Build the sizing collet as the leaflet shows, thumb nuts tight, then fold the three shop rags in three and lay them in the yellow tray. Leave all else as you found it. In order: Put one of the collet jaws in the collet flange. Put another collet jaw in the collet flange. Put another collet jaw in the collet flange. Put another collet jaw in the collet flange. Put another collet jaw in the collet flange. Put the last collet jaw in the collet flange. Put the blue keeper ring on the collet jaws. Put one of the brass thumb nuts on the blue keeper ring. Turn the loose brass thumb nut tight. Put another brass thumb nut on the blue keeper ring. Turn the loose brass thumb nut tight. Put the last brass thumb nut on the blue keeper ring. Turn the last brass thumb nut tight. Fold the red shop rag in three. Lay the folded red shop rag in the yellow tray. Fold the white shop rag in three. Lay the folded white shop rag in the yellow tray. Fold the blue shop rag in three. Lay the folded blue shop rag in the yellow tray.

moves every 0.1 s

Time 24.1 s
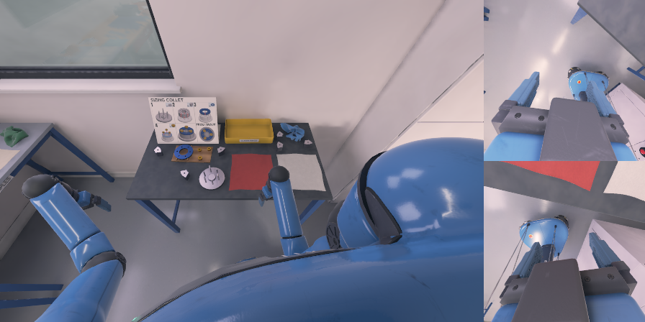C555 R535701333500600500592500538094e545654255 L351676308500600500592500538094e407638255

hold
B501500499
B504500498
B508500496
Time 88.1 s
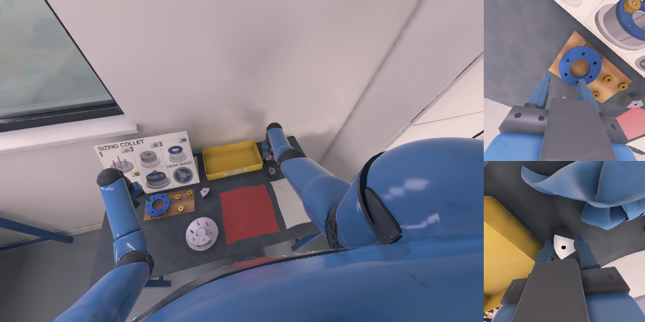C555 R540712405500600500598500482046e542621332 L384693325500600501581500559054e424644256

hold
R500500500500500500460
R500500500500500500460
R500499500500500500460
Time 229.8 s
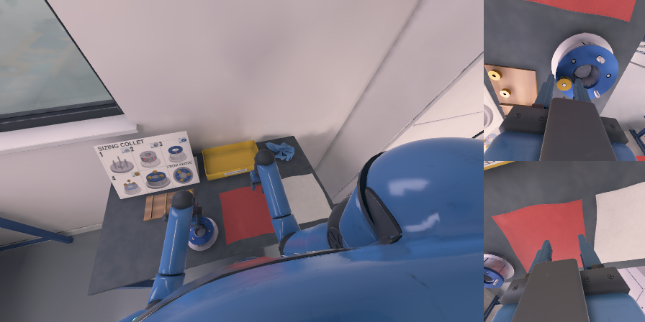C555 R521693347499600500597501524054e542654272 L448702308499600499522500402039e445654229

L500500500500457500500
L500500499500462500500
L500500499500481500500
L501500500500495500500
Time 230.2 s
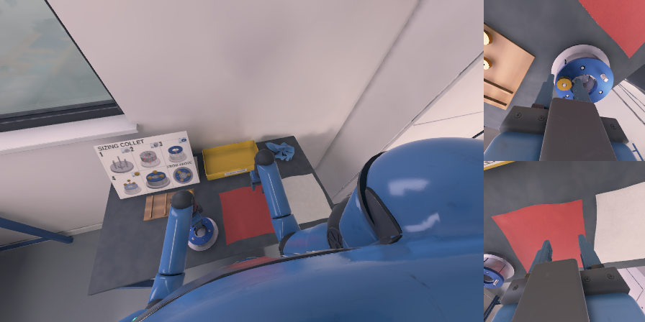C555 R521693347499600500597501524054e542654272 L448702308499600499561500421039e445654229

hold
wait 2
L499500500500500500461
hold
hold
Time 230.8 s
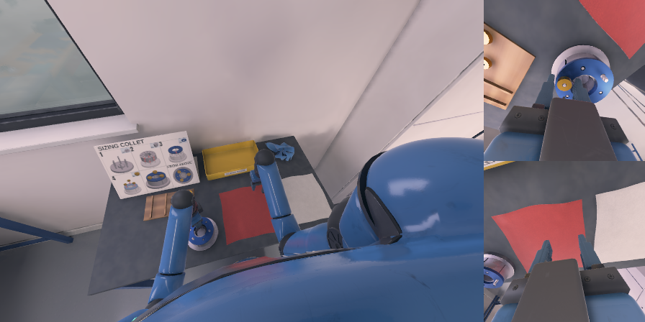C555 R521693347499600500597501524054e542654272 L448702308499600499561500421031e445654229

hold
hold
hold
hold
hold
L500499500
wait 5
L500499500500502500500
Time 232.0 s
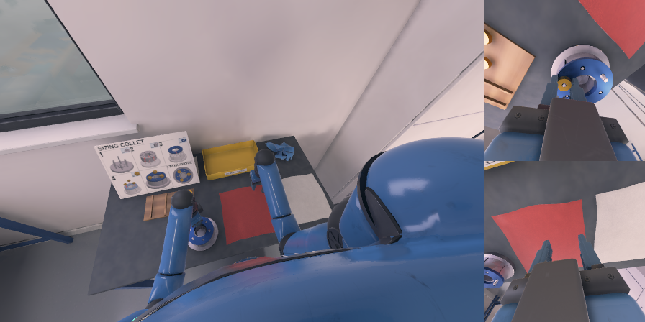C555 R521693347499600500597501524054e542654272 L448702308499600499561500421027e445654229

L500499500500507500500
L500499500500511500500
L500500500500510500500
L500500500500507500500
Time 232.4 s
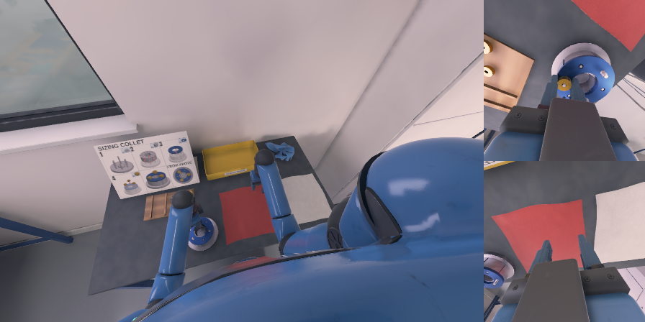C555 R521693347499600500597501524054e542654272 L448702308499600499551500414027e445654229

L500500500500505500500
L500500500500505500500
L500500500500505500500
L500500500500507500500
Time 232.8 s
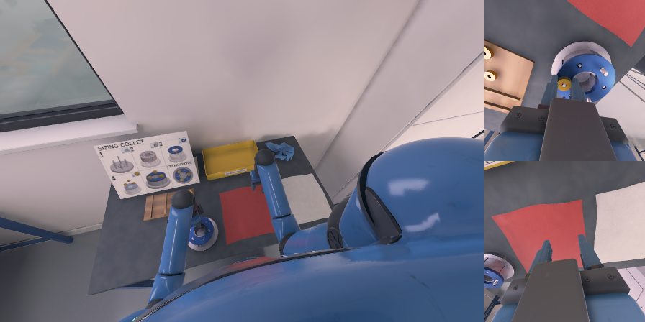C555 R521693347499600500597501524054e542654272 L448702308499600499545500411027e445654229

L500500500500509500500
L500500500500511500500
L500500500500511500500
L500500500500511500500
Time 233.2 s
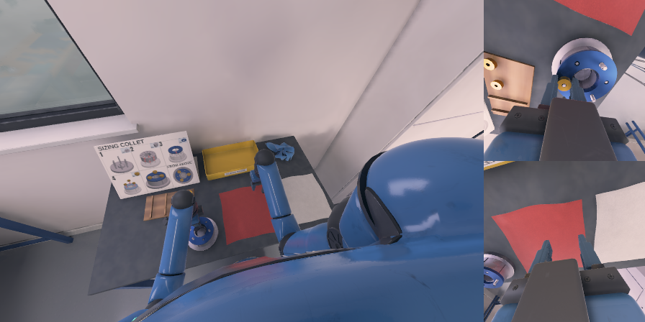C555 R521693347499600500597501524054e542654272 L448702308499600499532500405026e445654229

L500500500500510500500
L499500500500510500500
L499500500500510500500
L500500500500510500500
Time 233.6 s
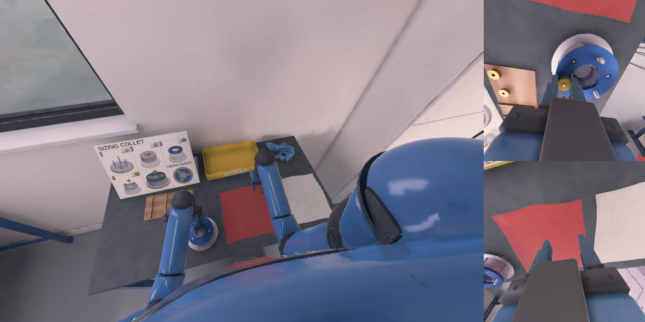C555 R521693347499600500597501524054e542654272 L447702308499600499516500401025e445654229

L500500500500511500500
L500500500500512500500
L500500500500512500500
L500500500500510500500
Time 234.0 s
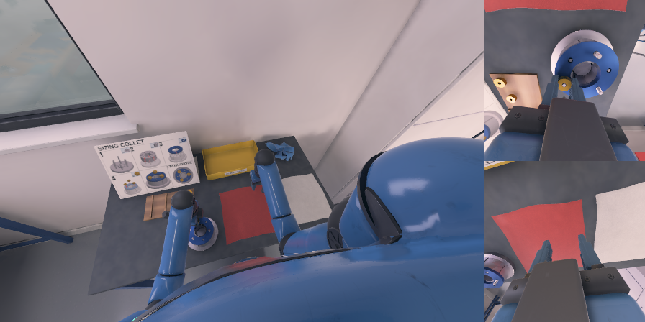C555 R521693347499600500597501524054e542654272 L447702308498600500501500400025e445654229

L500500500500507500500
L500500500500499500500
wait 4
L500500500500500500515
hold
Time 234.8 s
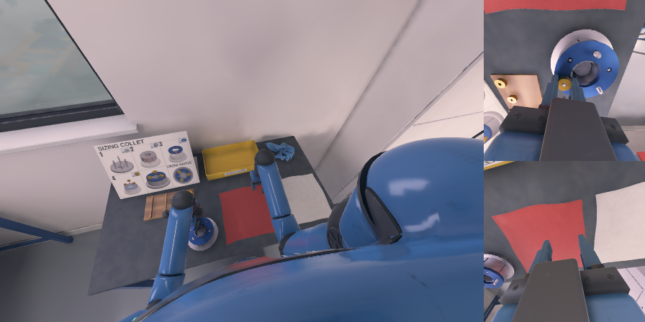C555 R521693347499600500597501524054e542654272 L447702308498600500501500400025e445654229

hold
hold
hold
hold
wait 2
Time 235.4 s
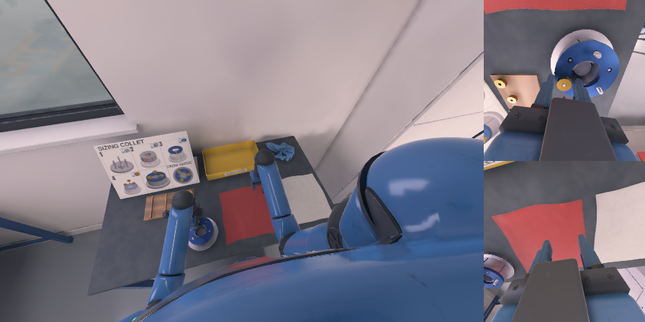C555 R521693347499600500597501524054e542654272 L447702308498600500501500400040e445654229

L500493500500500500504
L500487501500499499500
L496484504500496499500
L492484508501492499500
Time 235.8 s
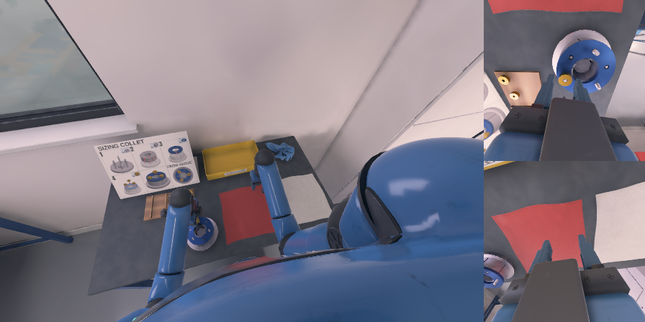C555 R521693347499600500597501524054e542654272 L447698309499600500504500400043e445654230

L489490512500488499500
L487498515500485500500
L486502515500484500500
L486502515500484500500
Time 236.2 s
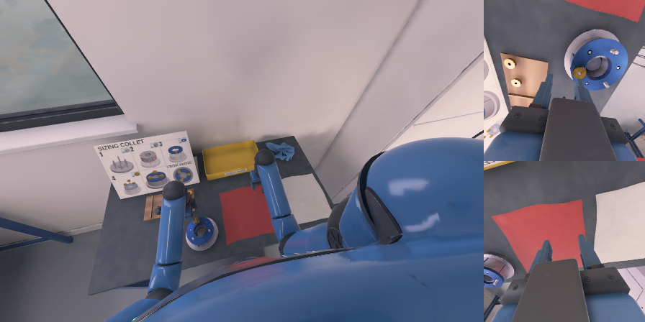C555 R521693347499600500597501524054e542654272 L441695315500600500525500403044e444653236

L486502515500485500500
L486502516500485500500
L486501515500485500500
L486501515500485500500
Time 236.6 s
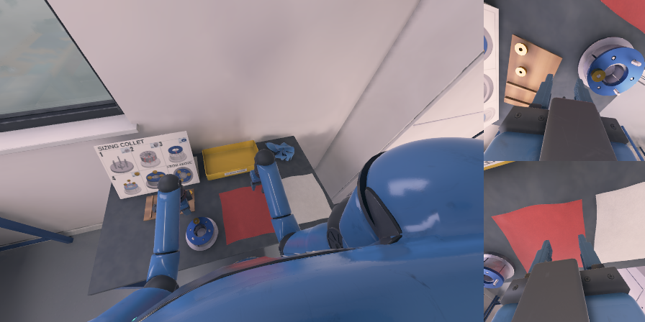C555 R521693347499600500597501524054e542654272 L435696322500600500547500412044e443651243

L486502516500484500500
L485502515500484501500
L486501515500485501500
L486501515501485500500
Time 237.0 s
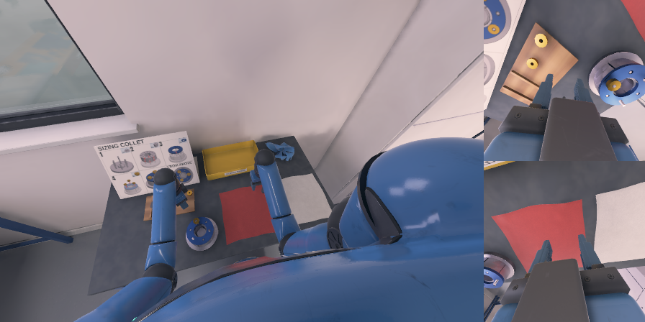C555 R521693347499600500597501524054e542654272 L428697329500600499567500426044e440649250

L486502515501485500500
L486502515500485500500
L486502515500485500500
L487506514500485500500
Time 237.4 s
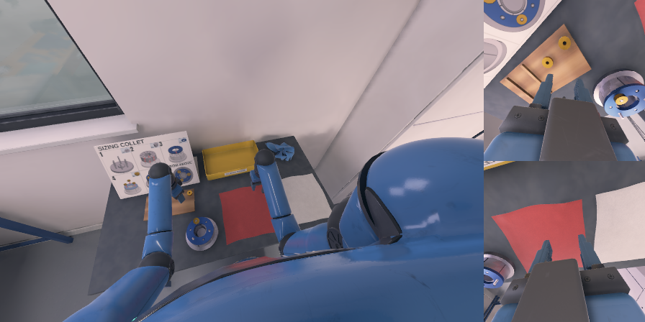C555 R521693347499600500597501524054e542654272 L423698335500600500581500441044e438646257

L486515516500490500500
L485523517501496500500
L488521513
L493513507
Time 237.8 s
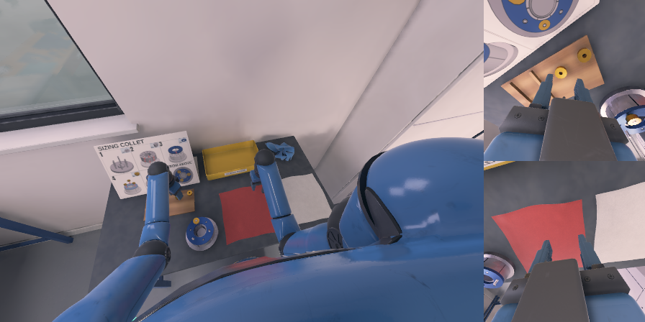C555 R521693347499600500597501524054e542654272 L416707342501600500588500452044e435642264

L497506503500500501500
hold
L501500499500500500500
L500500499
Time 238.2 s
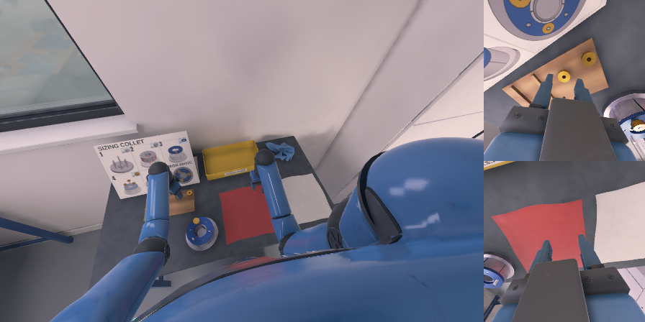C555 R521693347499600500597501524054e542654272 L415708343500600500588500452044e434642266

hold
L500502500
L500504500
L500505500
